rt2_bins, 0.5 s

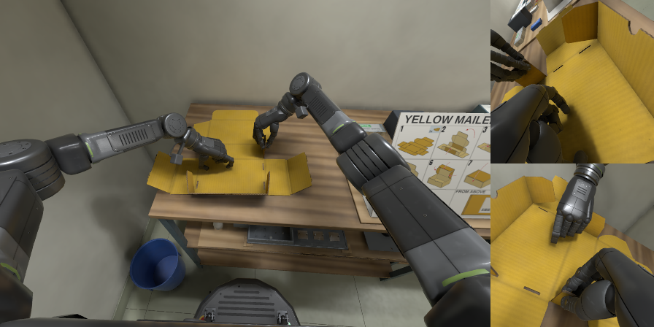R 572 -51 882, -19 0 -98, 5 100 -1, 1, tips 15 38 125, 21 53 126, 4 54 126, -13 54 123, -28 55 109. L 505 114 828, 1 -2 -100, -13 99 -2, 38, tips 15 -11 113, 15 -85 116, 6 -44 74, -10 -40 66, -22 -39 60. Base. Head 2 50. Camera 77 3 1401, 62 2 -79, 3 -100 0

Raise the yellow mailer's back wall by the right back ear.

0 118 128 130 129 75 128 255 130 144 120 127 120 125 129 126 126 128 127 127 128 125 128 128 128 128 128 128 128 150 128 128 128 128 128 128 128 128 128 128 128 128 128 128 128 128 128 128 128 128
